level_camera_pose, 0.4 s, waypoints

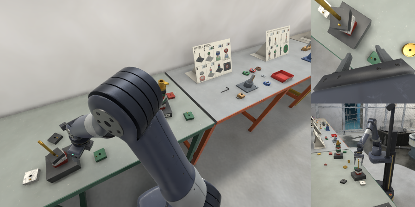R -343 600 291, -37 93 6, 16 0 99, 75. Base. Camera 705, 0 70 71, 100 0 0
R414650323463593506516500599075 B500500500

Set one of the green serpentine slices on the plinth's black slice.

R424655321466591525559499581075
